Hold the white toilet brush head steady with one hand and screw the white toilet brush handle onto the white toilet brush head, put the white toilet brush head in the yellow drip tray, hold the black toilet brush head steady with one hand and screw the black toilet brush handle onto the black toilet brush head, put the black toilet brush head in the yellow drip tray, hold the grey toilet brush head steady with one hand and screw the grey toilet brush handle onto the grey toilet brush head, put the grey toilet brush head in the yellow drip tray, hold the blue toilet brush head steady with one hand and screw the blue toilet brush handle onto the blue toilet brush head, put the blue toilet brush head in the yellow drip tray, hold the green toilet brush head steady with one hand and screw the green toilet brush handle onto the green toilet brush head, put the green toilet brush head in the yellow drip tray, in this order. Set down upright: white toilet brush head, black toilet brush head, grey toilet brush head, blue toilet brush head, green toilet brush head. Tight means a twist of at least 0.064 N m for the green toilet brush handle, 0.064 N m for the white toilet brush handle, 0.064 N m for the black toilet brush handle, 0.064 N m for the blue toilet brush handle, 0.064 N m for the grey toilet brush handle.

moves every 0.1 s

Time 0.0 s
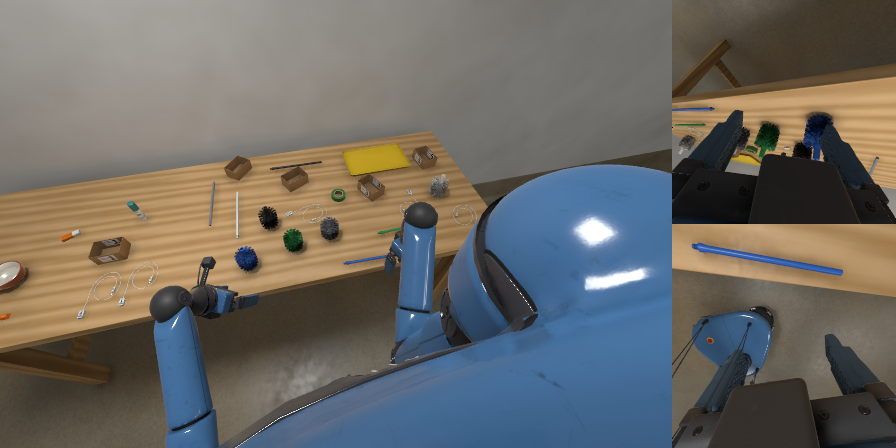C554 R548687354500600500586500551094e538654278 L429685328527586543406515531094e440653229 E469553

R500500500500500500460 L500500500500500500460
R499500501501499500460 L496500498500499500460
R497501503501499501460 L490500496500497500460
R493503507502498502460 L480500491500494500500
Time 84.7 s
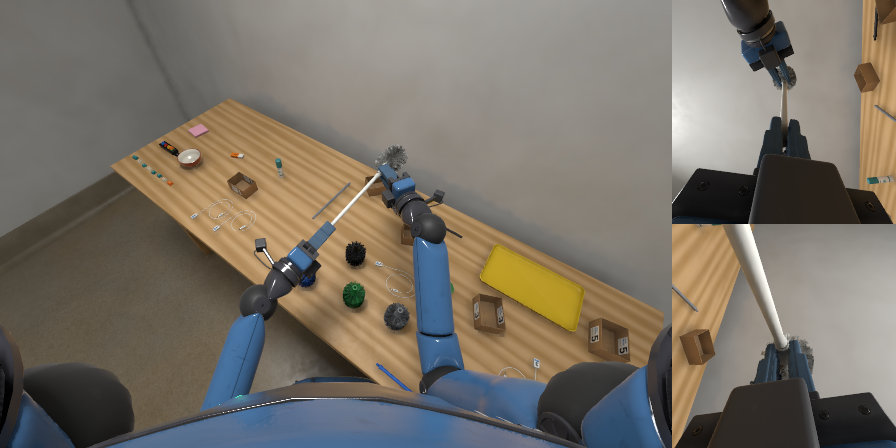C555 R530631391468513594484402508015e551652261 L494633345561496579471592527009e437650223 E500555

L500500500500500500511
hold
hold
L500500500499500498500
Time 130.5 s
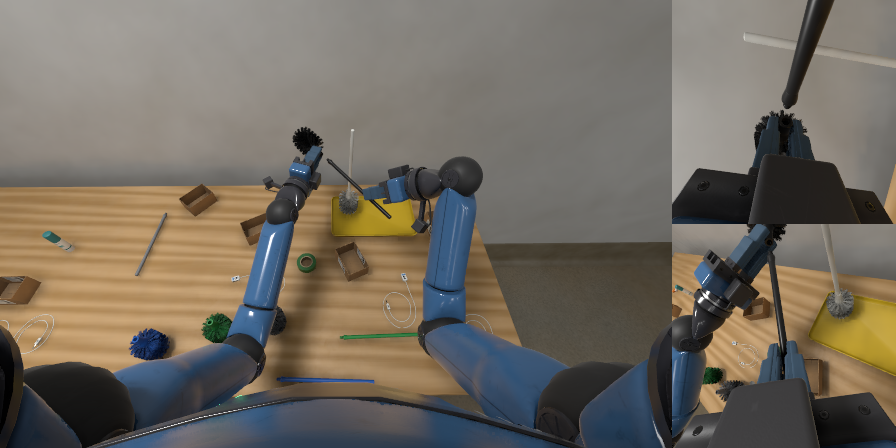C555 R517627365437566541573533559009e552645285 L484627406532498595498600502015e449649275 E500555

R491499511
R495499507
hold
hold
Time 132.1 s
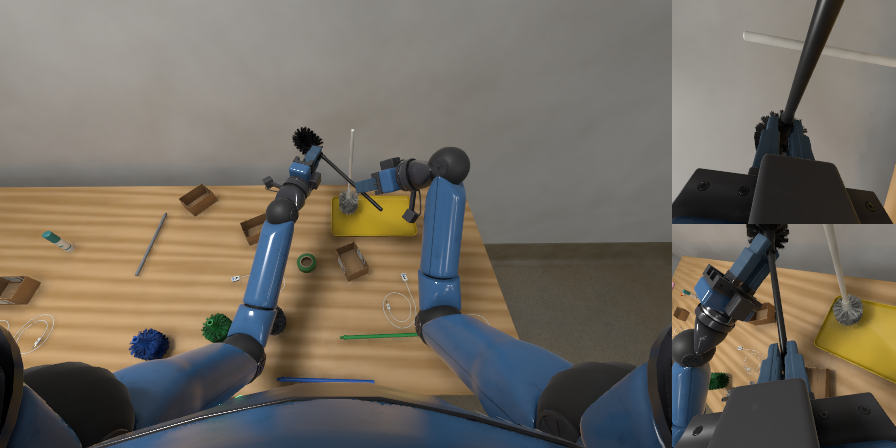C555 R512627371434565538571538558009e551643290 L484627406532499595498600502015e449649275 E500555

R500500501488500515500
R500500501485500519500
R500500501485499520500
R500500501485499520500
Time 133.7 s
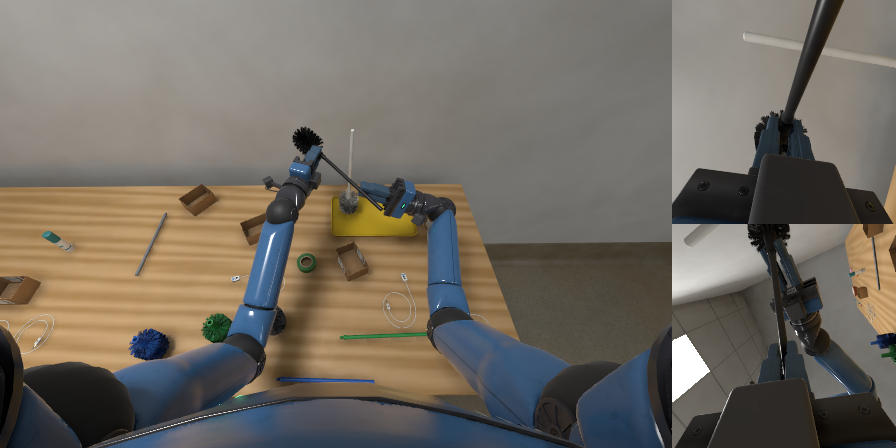C555 R512629372405469511468592479009e557644286 L484627406532498595498600502015e449649275 E500555

R498500500484500519500
R498501500484500519500
R498501499485499520500
R499500499485499520500
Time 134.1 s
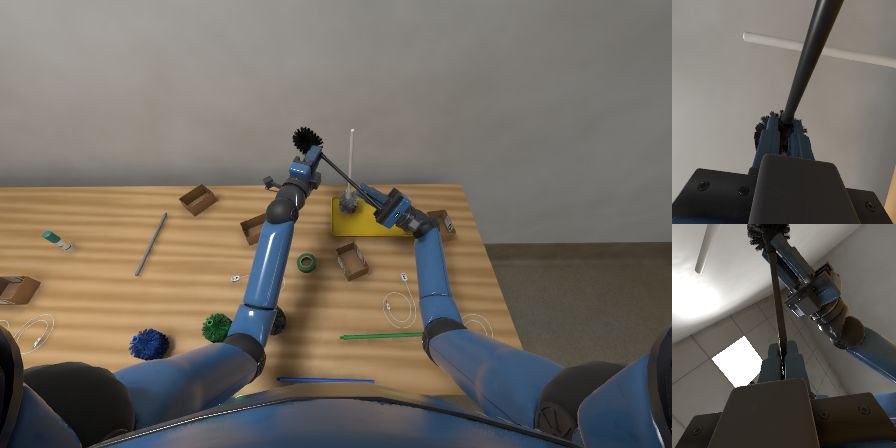C555 R512629372418446521443571458009e554646282 L484627406532498595498600502015e449649275 E500555

R498500500484499520500
R498500500484499520500
R498500499484500519500
R498500499484500519500
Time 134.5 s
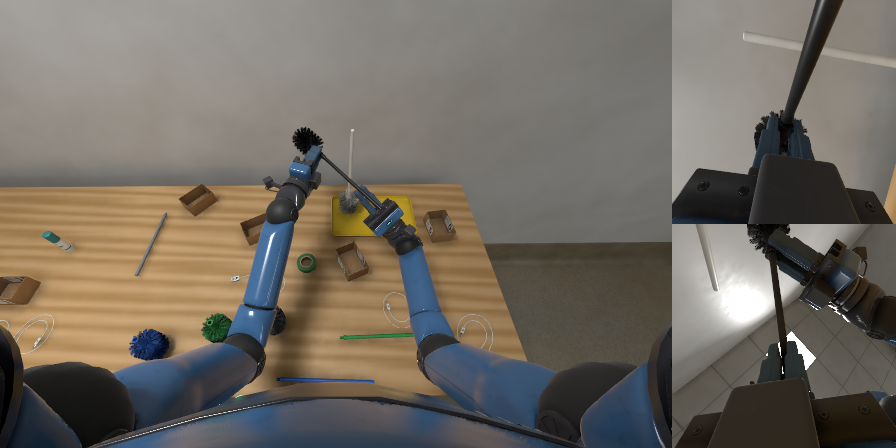C555 R512630371435432533428542445009e551649274 L484627406532499595498600502015e449649275 E500555

R498500499485499520500
R498499500485499519500
R499499500487499516500
R499499500490500512500
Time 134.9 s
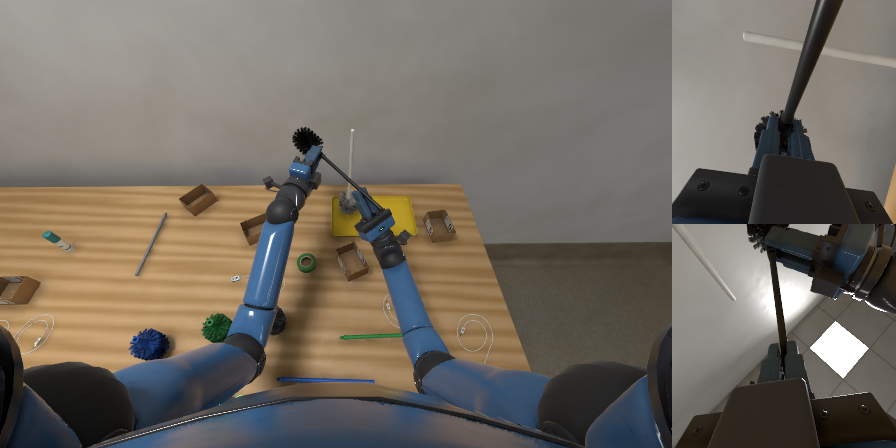C555 R511630371457425550421504439009e548651267 L484627406532498595498600502015e449649275 E500555

R499500500495500506500
R499500500498500502500
hold
R499499500500500499500
hold
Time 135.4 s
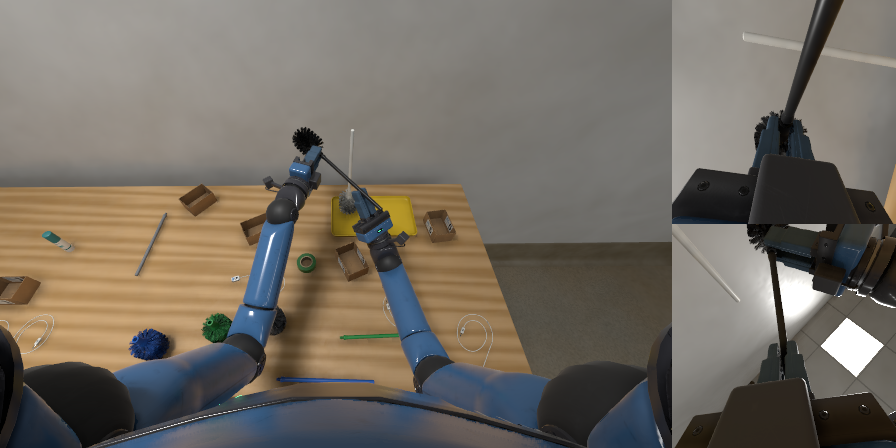C555 R511630371460425553421499439009e548652265 L484627406532498595498600502015e449649275 E500555

R499499500500500499521
hold
hold
hold
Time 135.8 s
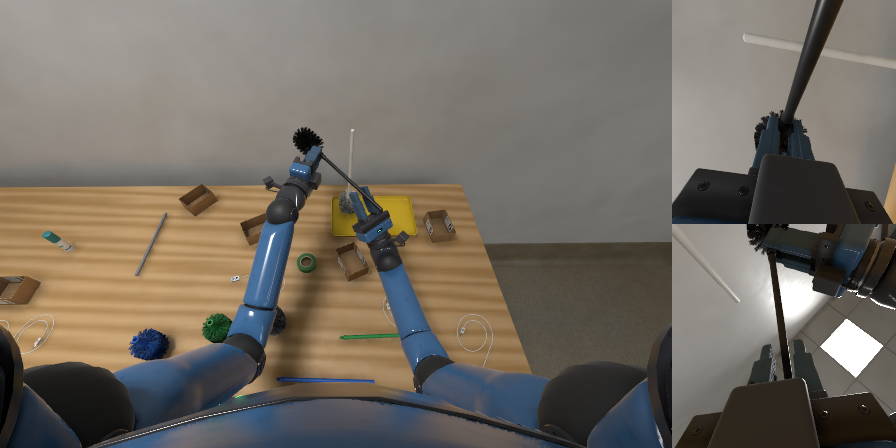C555 R511630371460425553421499438030e548652265 L484627406532498595498600502015e449649274 E500555

hold
hold
R501500499502500497500
R504500497510501482500
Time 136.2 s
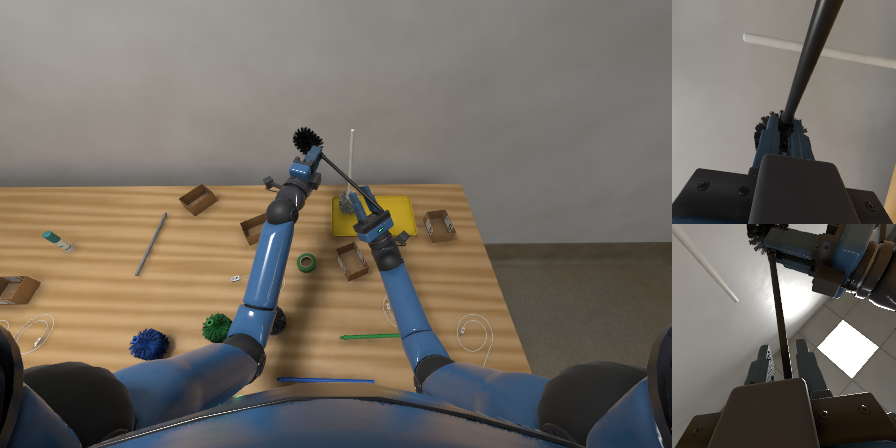C555 R511630371458425552421502439030e548652265 L484627406532498595498600502015e449649274 E500555

R507501496517503466500
R508502496520505459500
R509501497522506458500
R508500497522507459500
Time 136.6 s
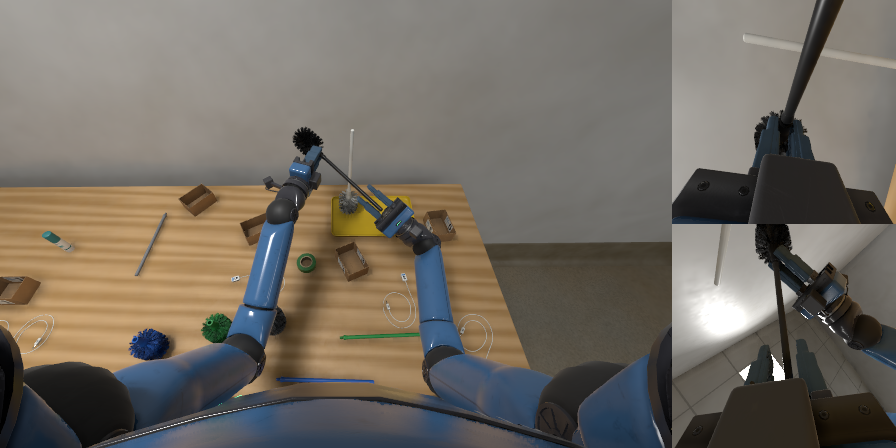C555 R515630369423447537436561454030e553651269 L484627406532498595498600502015e449649274 E500555

R507498496523508460500
R506497496524510460500
R506496496525511461500
R505495495527511463500
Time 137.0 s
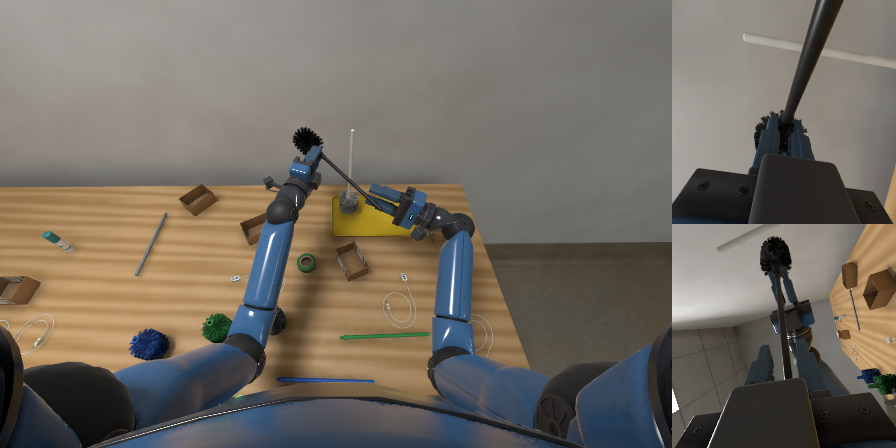C555 R518629368408492539490599497030e556651269 L484627406532498595498600502015e449649274 E500555

R505495495528511464500
R503496494529511465500
R501496493531510467500
R500496492532509468500
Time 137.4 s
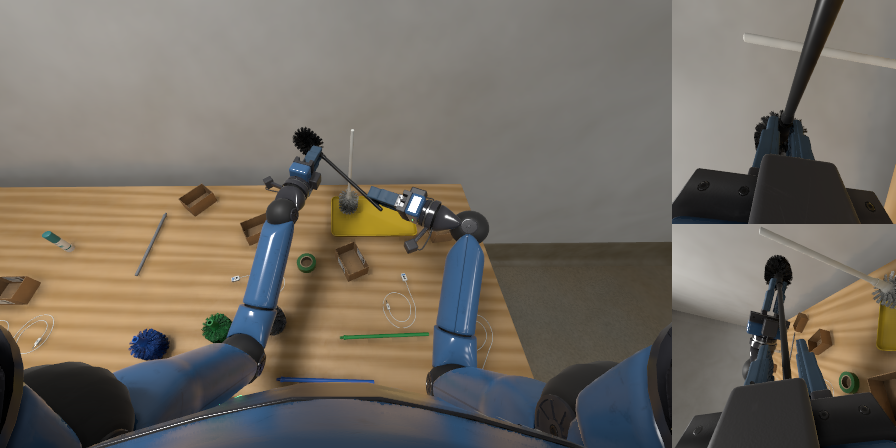C555 R519627365419517557544581539030e554652262 L484627406532498595498600502015e449649274 E500555

R500497492533509468500
R500499493534508469500
R499500493535506470500
R500501493536504470500
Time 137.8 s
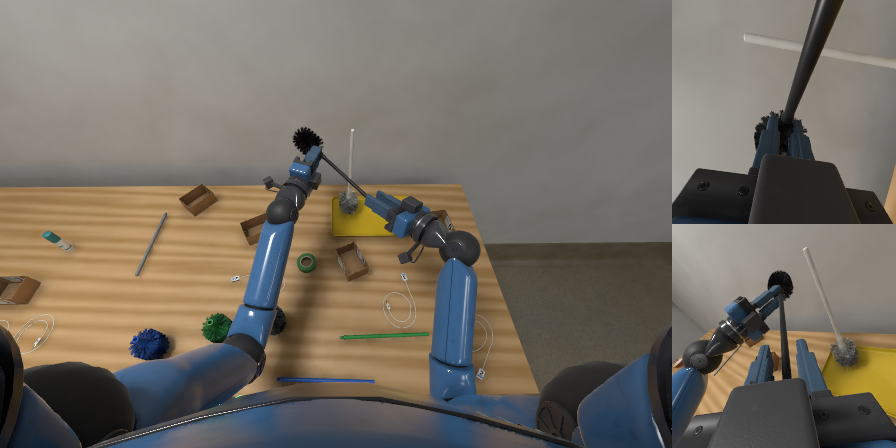C555 R519627362435516574576523561030e551653249 L484627406532498595498600502015e449649275 E500555

R500502494536503470500
R501503496534501471500
R501504496533499472500
R502503498533498471500
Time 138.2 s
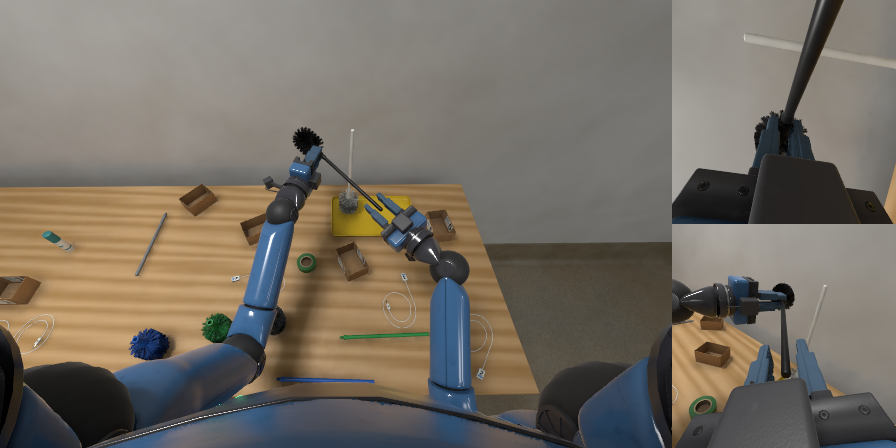C555 R520628360440503580571457555030e551653238 L484627406532498595498600502015e449649275 E500555

R503503499532498470500
R502502499531498467500
R500501499530500465500
R500500500529501464500
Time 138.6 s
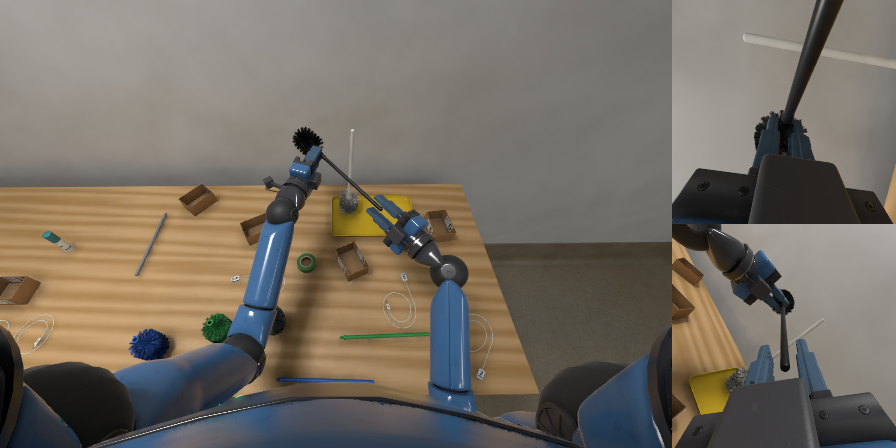C555 R520629360438497579535409523030e550653237 L484627406532498595498600502015e449649274 E500555

R500500500529502463500
R500499500528502464500
R499499499527501466500
R500500500519501476500
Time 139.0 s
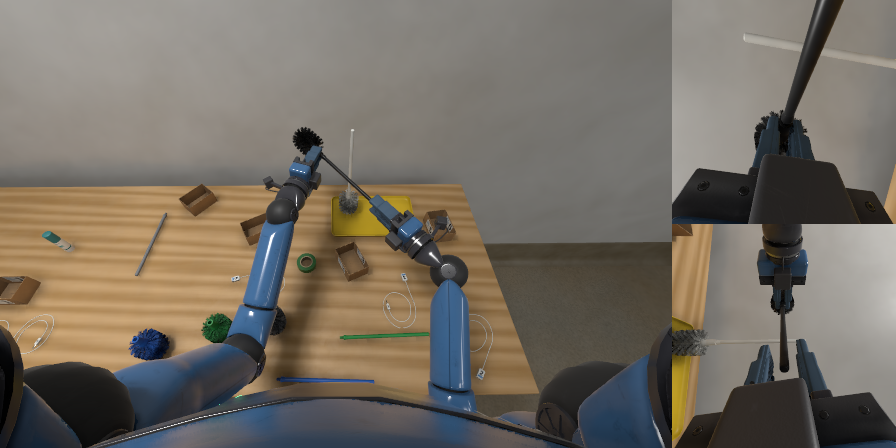C555 R520629360438497578483403483030e550653237 L484627406532498595498600502015e449649274 E500555

R500500500507501490500
R500500499501500498500
hold
R500500500500500500470
hold
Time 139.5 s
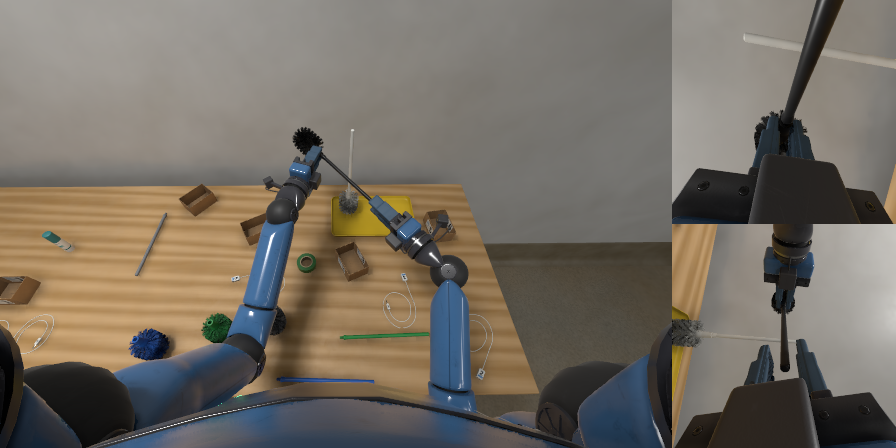C555 R520629360438497579479404480030e550653237 L484627406532498595498600502015e449649275 E500555

hold
hold
hold
hold
